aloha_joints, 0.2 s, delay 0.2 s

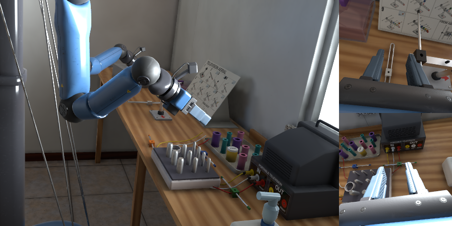R joints 55 -2 132 45 -93 138, 428 -438 284, 82 7 -57, 9 -100 0, 40. L joints 47 11 93 40 -67 129, 552 521 161, 81 -1 -58, -1 -100 0, 46. Torso joints 736. Base. Camera -5 -1343 610, 33 89 -31, 94 -31 12
[0.812, 0.193, 1.622, 0.704, -1.166, 2.257, 0.49, 0.964, -0.037, 2.306, 0.794, -1.628, 2.414, 0.43, 0.736, 0.000, 0.000, 0.000]

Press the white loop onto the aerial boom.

[0.837, 0.190, 1.411, 0.790, -1.024, 2.074, 0.49, 0.964, -0.037, 2.307, 0.793, -1.628, 2.414, 0.43, 0.736, 0.000, 0.000, 0.000]
